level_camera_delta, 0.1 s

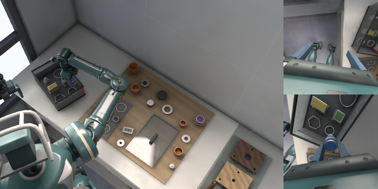R -337 1449 939, 0 100 -1, 20 1 98, 39. L -600 1358 751, 0 100 0, 81 0 58, 110. Base. Camera 2386, 2 86 51, 100 -3 0

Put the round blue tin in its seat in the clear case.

R485540501500500501497 L500500500 B500500500
